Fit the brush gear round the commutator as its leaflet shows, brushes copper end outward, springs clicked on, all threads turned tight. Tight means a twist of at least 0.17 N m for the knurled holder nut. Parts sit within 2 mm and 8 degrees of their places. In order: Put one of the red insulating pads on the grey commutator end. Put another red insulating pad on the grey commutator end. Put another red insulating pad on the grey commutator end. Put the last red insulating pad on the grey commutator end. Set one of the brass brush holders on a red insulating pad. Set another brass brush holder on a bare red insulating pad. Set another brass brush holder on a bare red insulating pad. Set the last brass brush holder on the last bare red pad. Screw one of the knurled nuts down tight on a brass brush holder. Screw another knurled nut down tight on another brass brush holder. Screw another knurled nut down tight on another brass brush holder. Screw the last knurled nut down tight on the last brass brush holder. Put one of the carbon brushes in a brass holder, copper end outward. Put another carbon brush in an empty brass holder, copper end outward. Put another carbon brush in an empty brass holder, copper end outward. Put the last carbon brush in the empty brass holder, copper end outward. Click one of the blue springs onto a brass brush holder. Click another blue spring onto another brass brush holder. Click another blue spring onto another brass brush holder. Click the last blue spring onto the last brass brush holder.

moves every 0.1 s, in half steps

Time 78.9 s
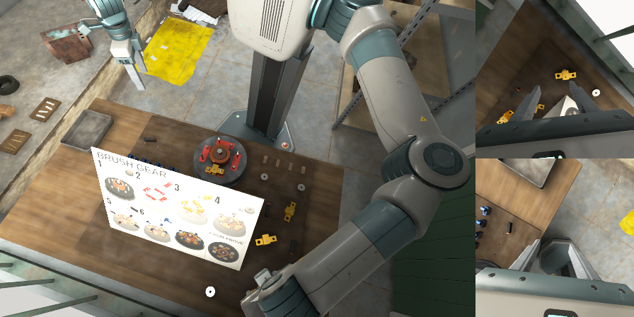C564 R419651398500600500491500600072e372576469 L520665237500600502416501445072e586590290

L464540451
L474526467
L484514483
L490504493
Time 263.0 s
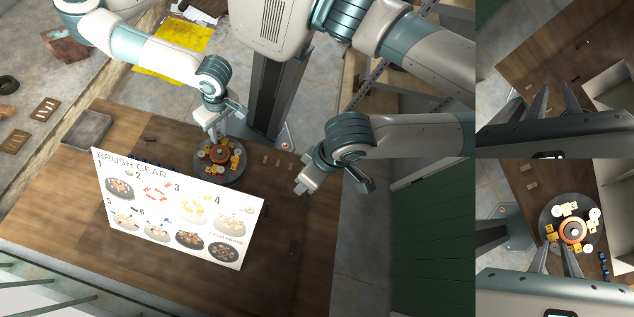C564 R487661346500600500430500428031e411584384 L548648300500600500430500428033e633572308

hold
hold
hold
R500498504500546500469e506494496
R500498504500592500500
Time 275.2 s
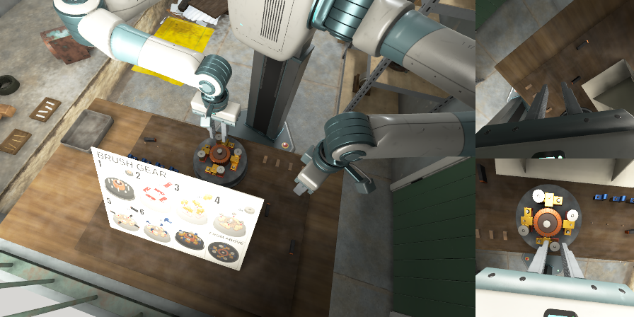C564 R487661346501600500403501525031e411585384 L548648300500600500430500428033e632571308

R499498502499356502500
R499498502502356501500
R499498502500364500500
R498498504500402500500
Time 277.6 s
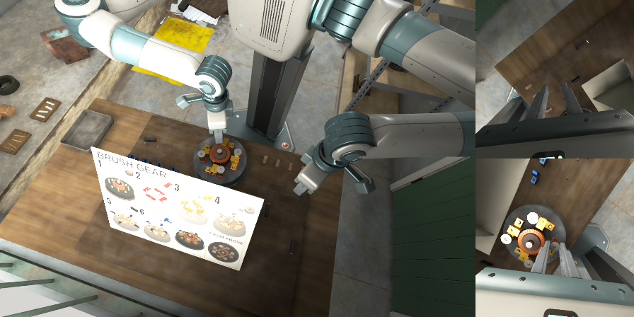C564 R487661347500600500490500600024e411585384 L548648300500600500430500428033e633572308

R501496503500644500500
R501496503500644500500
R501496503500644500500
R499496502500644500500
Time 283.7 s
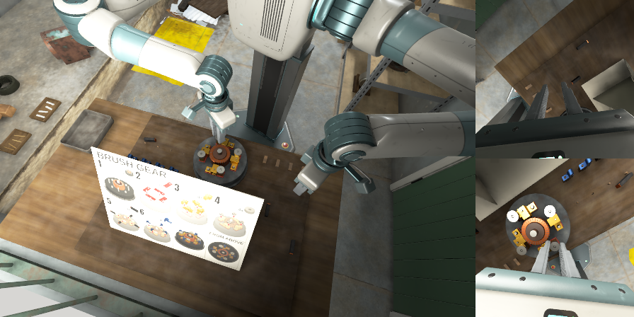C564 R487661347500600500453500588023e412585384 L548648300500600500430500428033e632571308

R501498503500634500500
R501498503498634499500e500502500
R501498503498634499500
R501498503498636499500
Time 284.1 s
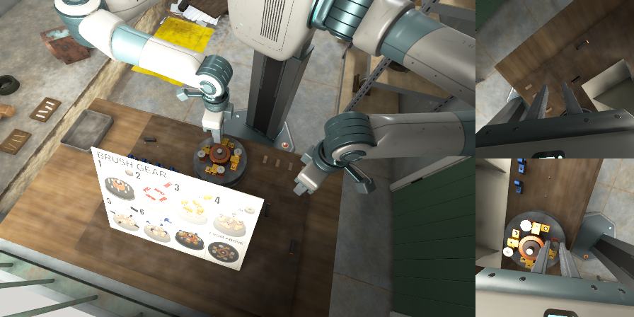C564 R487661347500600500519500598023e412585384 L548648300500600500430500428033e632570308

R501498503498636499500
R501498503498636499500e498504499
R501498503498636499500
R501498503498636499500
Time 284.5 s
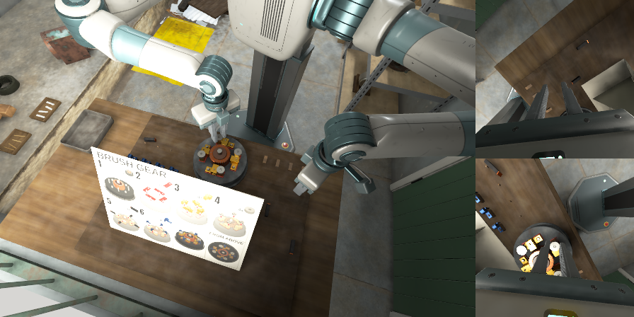C564 R487661347500600500588500548023e411586384 L548648300500600500430500428033e632571308

R499498502498636499500
R499498502500636500500e501502498
R499498502500634500500
R499498502500636500500
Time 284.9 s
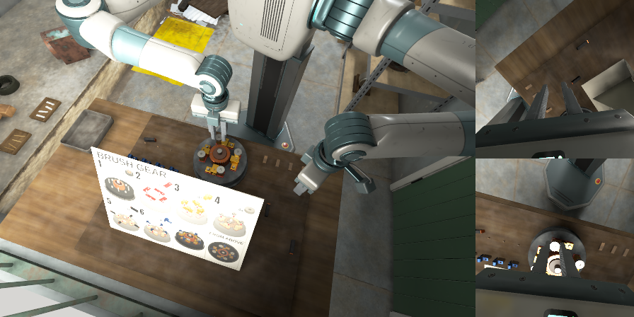C564 R487661347500600500598500481023e411586384 L548648300500600500430500428033e632571308

R499498502500636500500
R499498502500630500500
R501498503500594500500
hold
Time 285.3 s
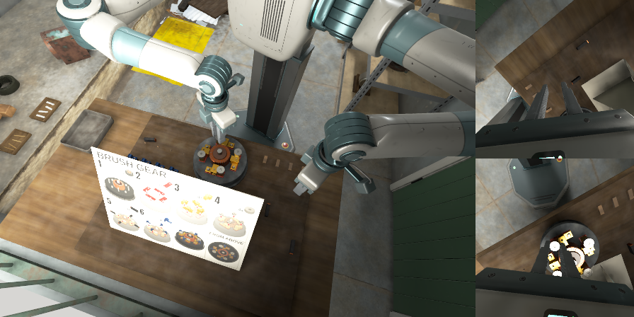C564 R487661346500600500559500419024e411587384 L548648300500600500430500428033e632571308

hold
hold
hold
hold
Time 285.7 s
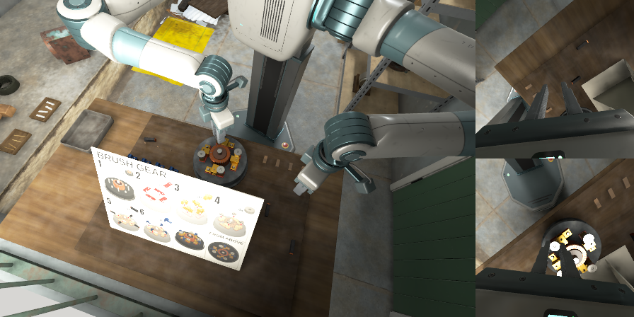C564 R487661347500600500547500412024e411587384 L548648300500600500430500428033e632571308

R499498502500546500500
R499498502500582500500
R499498502500580500500
hold
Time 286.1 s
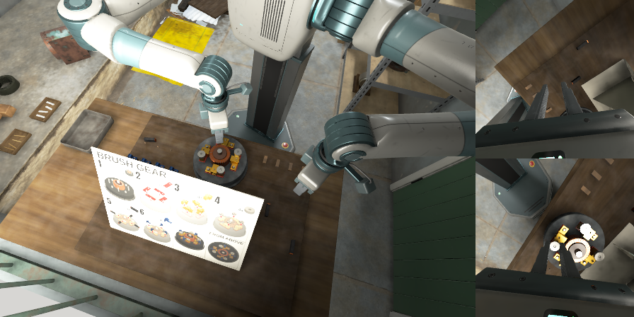C564 R487661347500600500518500402024e411588384 L548648300500600500430500428033e632571308

hold
hold
hold
hold
R501498503500504500510
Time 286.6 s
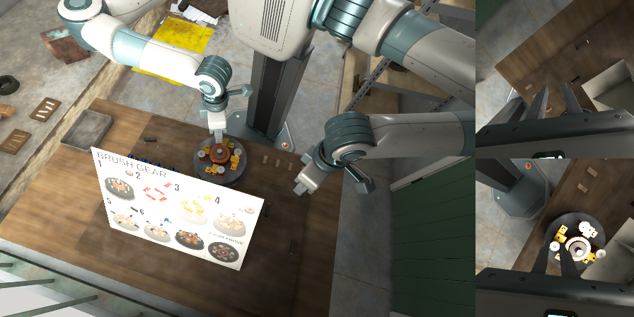C564 R487661347500600500510500401023e411588384 L548648300500600500430500428033e632571308

hold
hold
hold
R496488503
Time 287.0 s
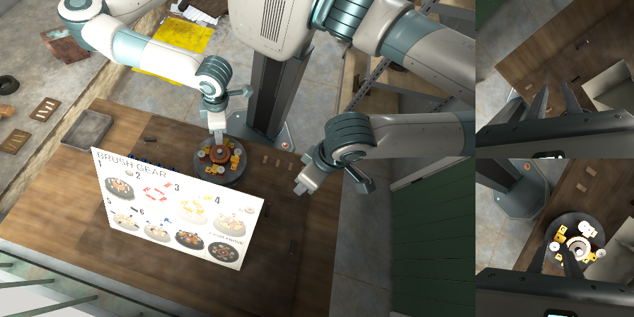C564 R487661346500600500509500400033e411588384 L548648300500600500430500428033e632571308

R494468504
R465460508
R422468513498504499500e444472551
R377488520500508500500e417486580
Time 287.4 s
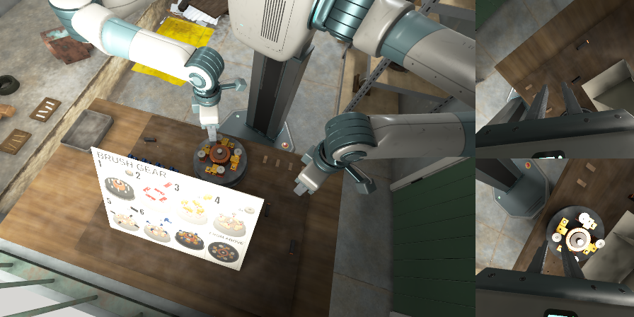C564 R480656347500600500508500400033e408585387 L548648300500600500430500428033e632571308

R350506525500510500500
R343526526500510500500
R347548526500510500500
R357564524499508502500
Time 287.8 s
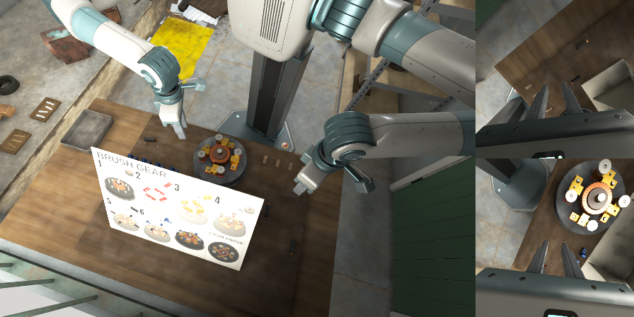C564 R457659350501600500503500400033e392586405 L548648300500600500430500428033e633571308

R364570523499508502500
R379566521499508502500
R396554518
R420542514499506502500
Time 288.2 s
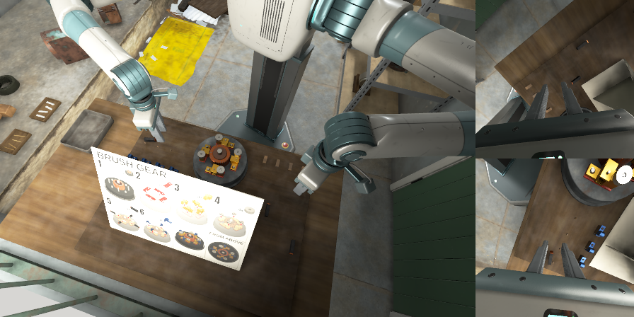C564 R435672354500600500498500400033e383593419 L548648300500600500430500428033e633571308

R441530511e488512530
R463520507e494506517
Re496498509
R494502504
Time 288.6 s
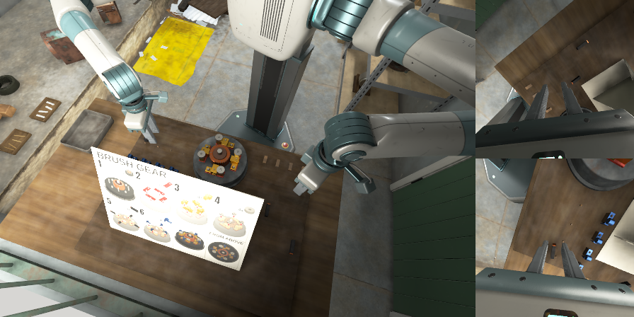C564 R428675355500600500497500400033e381594424 L548648300500600500430500428033e633571308

hold
hold
hold
R501510503500500500483 Le495492496
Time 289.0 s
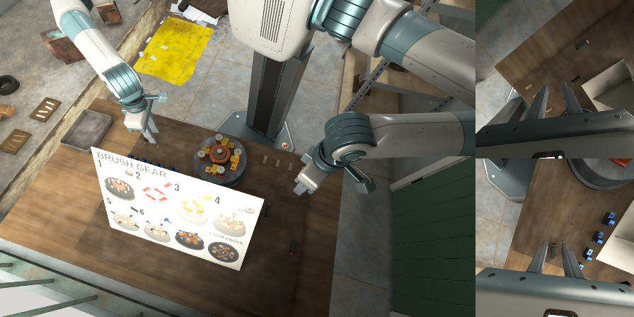C564 R428675355500600499497499400033e381594424 L548648300500600500430500428033e633571308

R501522503500498500500
R501532503
R501534503
R501528503
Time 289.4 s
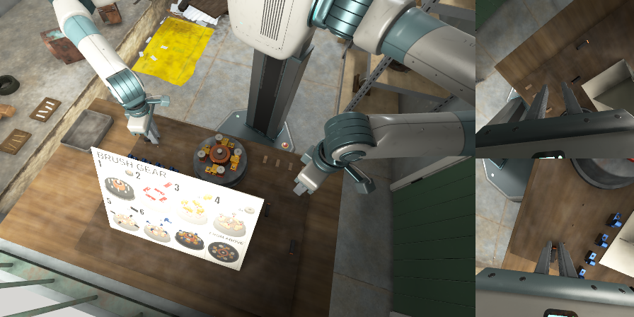C564 R429680355500600500497500400016e381596424 L548648300500600500430500428033e633570307

R499520502500500500500
R499512502
hold
hold
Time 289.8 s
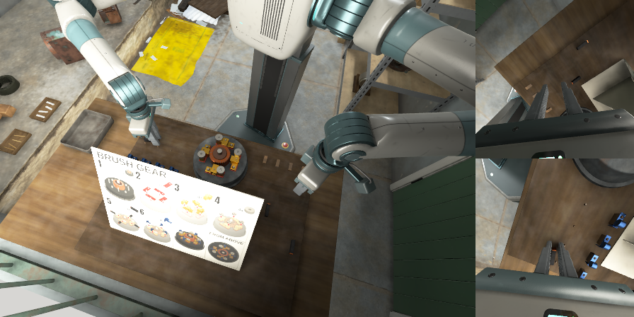C564 R429682355500600500497500400016e382598423 L548648300500600500430500428033e633570307

hold
R500498504500500500484
hold
hold
hold
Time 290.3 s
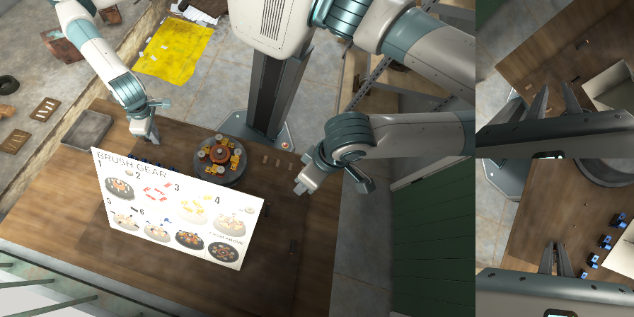C564 R429682355500600500497500400009e382598423 L548648300500600500430500428033e633570307

R499496502
R501478503
R508456502500496500500
R540434504497478501500
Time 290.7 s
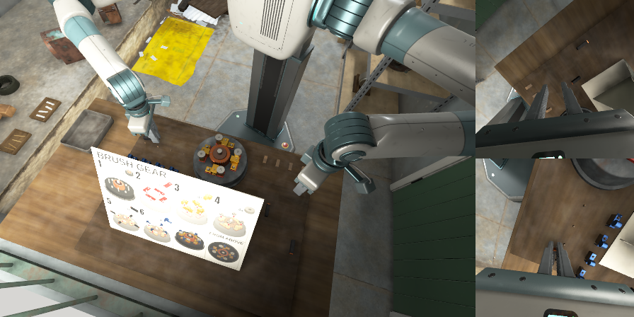C564 R429679355500600500499500400009e381596424 L548648300500600500430500428033e633570307

R581422508497456501500
R616418512495438502500
R633416514494428504500e534448430
R640418515496424505500
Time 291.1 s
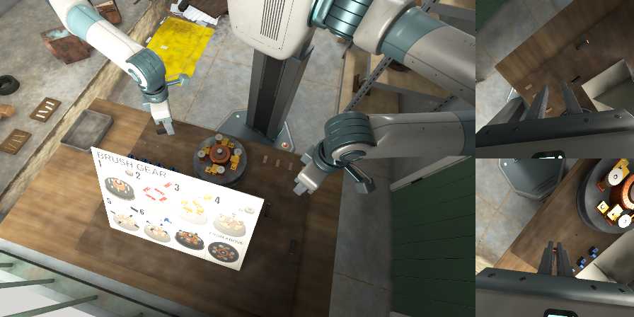C564 R448665356498600496533497406009e384589416 L548648300500600500430500428033e633570307

R644420515496422505500
R650438517496420505500
R656458518495416506500
R660480518494414508500e600478386
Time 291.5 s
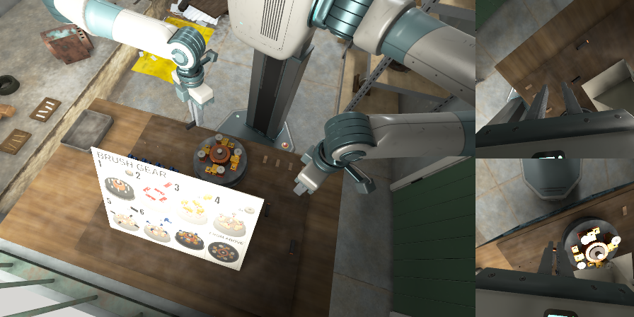C564 R470656358497600493568497427009e395581400 L548648300500600500430500428033e632571307

R657494516496416509500e613484386
R637512516496426509500
R607530512497442505500
R566552510498464504500
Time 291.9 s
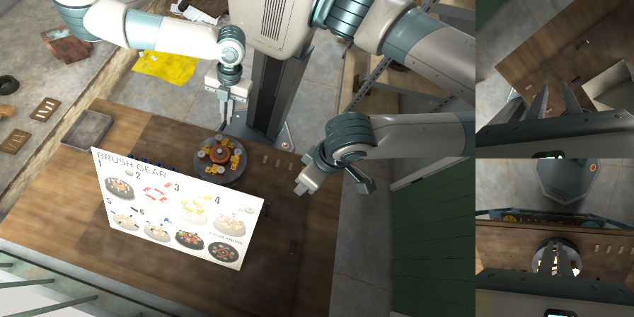C564 R495658360496599489594500466009e414580382 L549648300500600500430500428033e632570307

R530566506
R509562504
R503548504
R501528503
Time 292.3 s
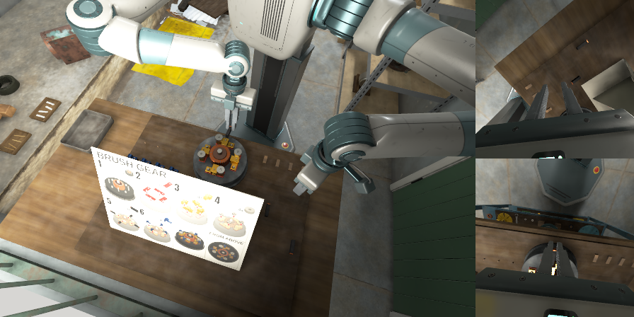C564 R497668361496599489595500470009e417588379 L548648300500600500430500428033e632570307

R501512503498500499500
hold
hold
hold
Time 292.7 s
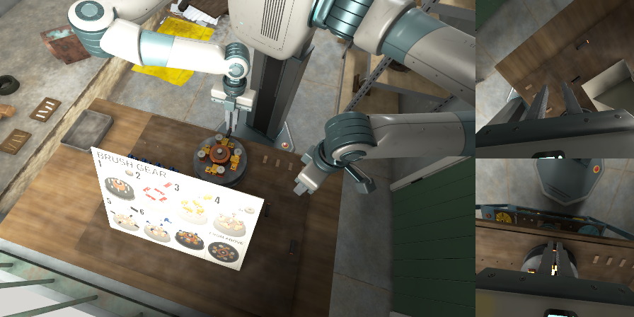C564 R498669361496599488595500470009e417589380 L548648300500600500430500428033e632570307

R497498496500498500500
R494498490
R494498486
R495498488500498500500
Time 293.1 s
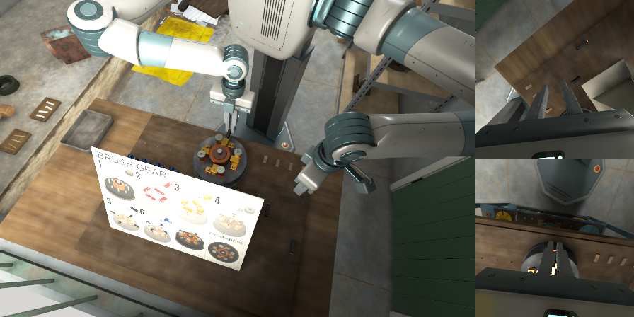C564 R497669359496599488596500471009e417589380 L548648300500600500430500428033e632570307

R496498494
R499500497
R498502499
R499506497
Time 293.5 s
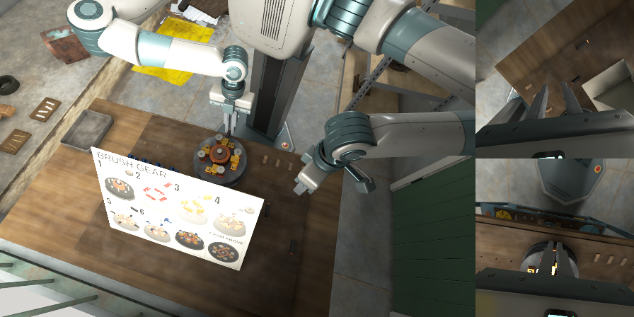C564 R497669358497599488596500472009e417589380 L548648300500600500430500428033e632570307

R498504495502500501500
R497500492503500499500
R498498495504500497500
hold
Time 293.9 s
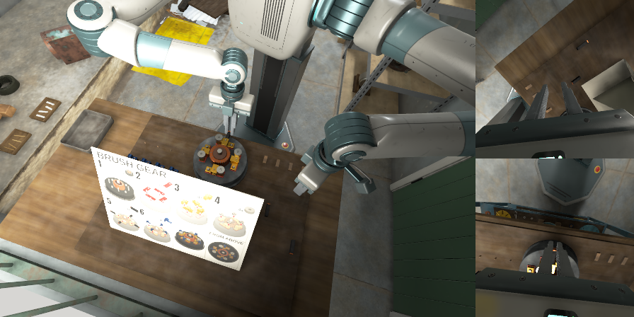C564 R496669357497599490596500472009e416589380 L548648300500600500430500428033e632570307

hold
R499500502
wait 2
R497496496507500499500
R495494488512500497500
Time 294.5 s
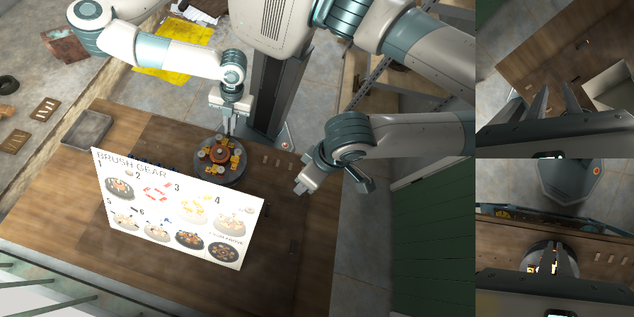C564 R496669357497600491596500472009e416589380 L548648300500600500430500428033e632570307

R494492481515500496500e495492502
R493492479513500495500e500494500
R494494481509500495500e503494499
R494496486505500498500e500498500
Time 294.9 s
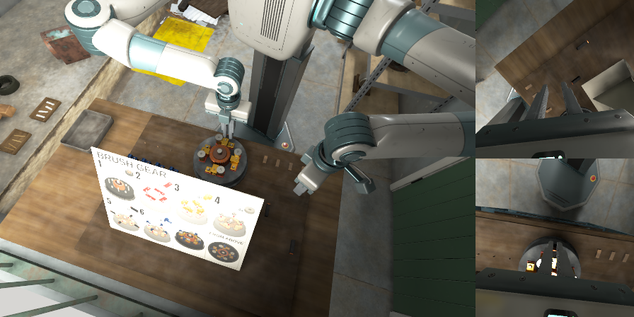C564 R495668353500600499596500472009e416588380 L548648300500600500430500428033e632571307

R495496488
R495498493
R497498496
hold
hold
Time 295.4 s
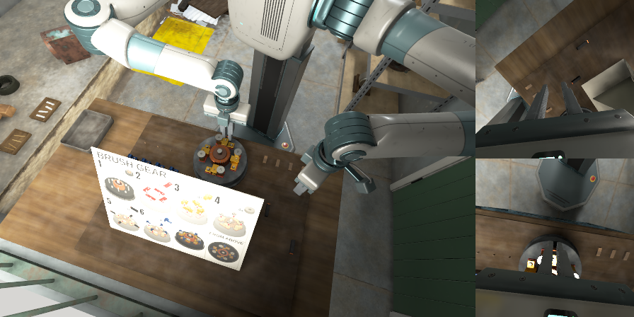C564 R495668351500600500596500472009e416588380 L548648300500600500430500428033e632571307

R500498500500500500511 L499498502500500500489
hold
R499498502
hold
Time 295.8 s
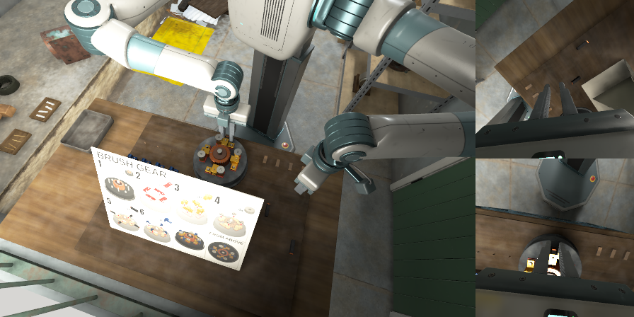C564 R495668351500600500596500472020e416588380 L548648300500600500430500428022e632571307

R498488504 L498502504499488502500
R500468504 L495508502500470504500
R495444502 L490520502500440509500e504510502
R487424500498496499500 L487532500503408512500e507510503
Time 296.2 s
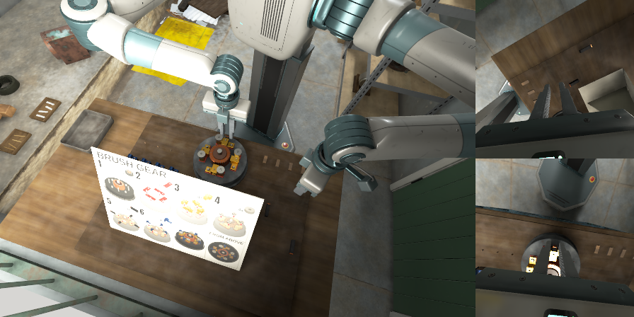C564 R494662351500600500596500472020e416585381 L547651299497600500447498415022e633572308

R455428496500486500500 L482540500506384516500
R410446488500472500500 L479544498511370519500
R369466481500460500500 L474546498516366517500
R345476476500454500500 L469546496520364514500e495518496
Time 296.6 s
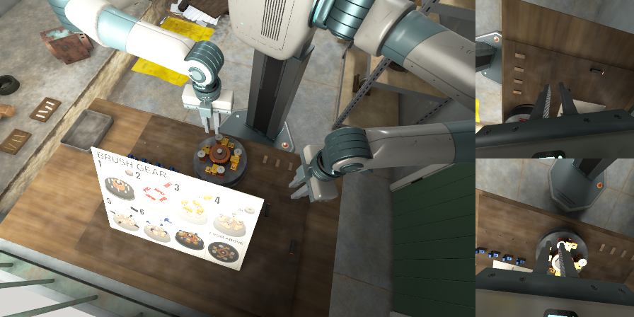C564 R479654348500600500599500488020e407579388 L544658299487599501518503402022e635575308

R336480476500450500500 L462550497522366509500e475512483
R336480476500450500500 L453554495522366504500e456506472
R340480478500450500500 L449558495521376497500
R346482478499452502500 L446558496517390493500
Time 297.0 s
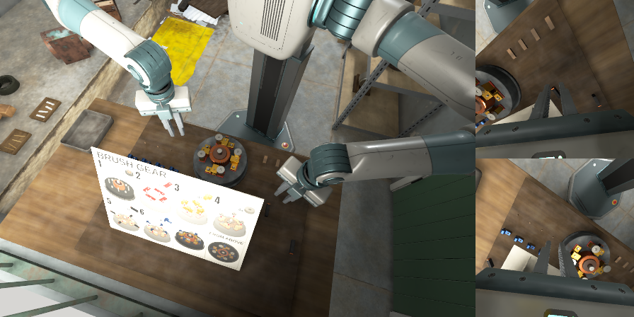C564 R452650344501600500599499517020e393578403 L536668297485599503580514442022e629576305

R362484482499456502500 L450552498512414490500
R382486483499464502500 L459540498505436489500
R410488488499472502500 L471524499502460492500
R435490493499480502500
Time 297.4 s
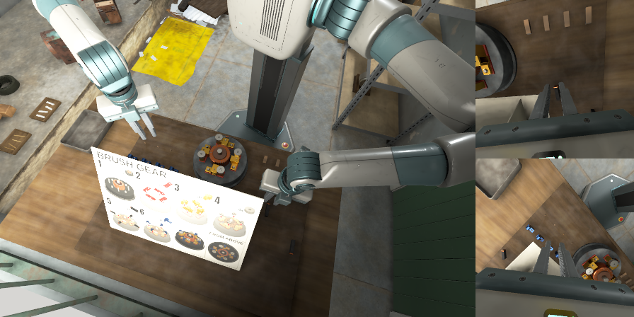C564 R433649340501600500593499537020e387578412 L529675297490599502596510474022e617578299

R459492498499486502500 L495502502501492498500
hold
hold
hold
hold
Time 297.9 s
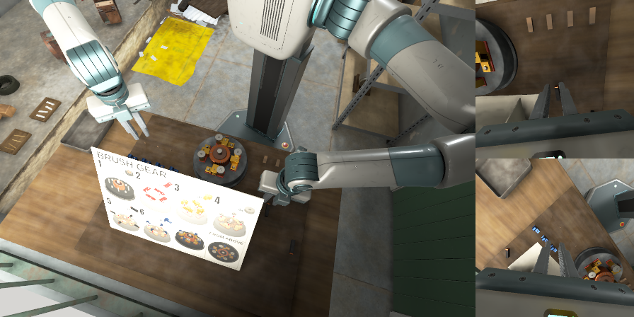C564 R429648340500600500591500541020e386578414 L529675297490599503597510476022e616578298

L501516503
L501532503500498500500e483510494
L501540503
L497534501
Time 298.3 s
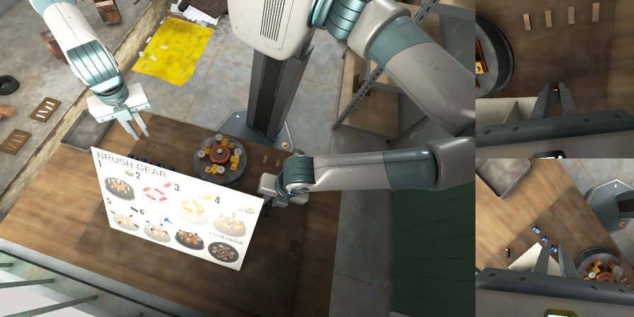C564 R429648340500600500591500541020e386578414 L529679297490599503597510477022e614579297

L499522502
hold
hold
hold
hold
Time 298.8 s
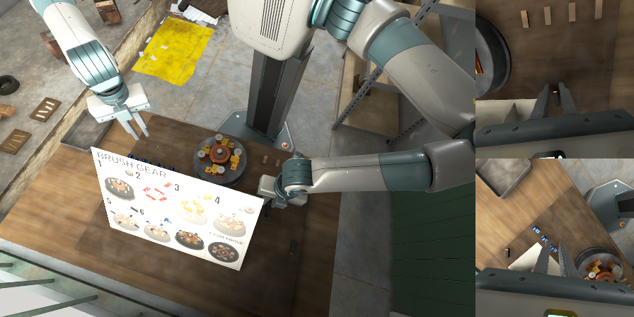C564 R429648340500600500591500541020e386578414 L529682297490599503597510477022e614580297

L501498503498500499478
hold
hold
L499498502
